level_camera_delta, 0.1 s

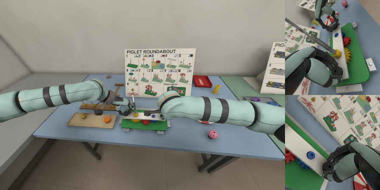R 81 413 309, 0 100 0, 16 0 99, 22, tips 12 21 105, 20 56 105, 5 55 106. L -108 412 328, 0 100 0, -94 0 -35, 22, tips 13 -22 104, 21 -57 105, 5 -56 105. Base. Head 11 26. Camera 470, -3 67 74, 100 5 0

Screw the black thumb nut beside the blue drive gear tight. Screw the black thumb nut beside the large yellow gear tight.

R499500499500460500502t500500500i500502500m500502500 L499501499499459501502t500501500i500498500m500498500
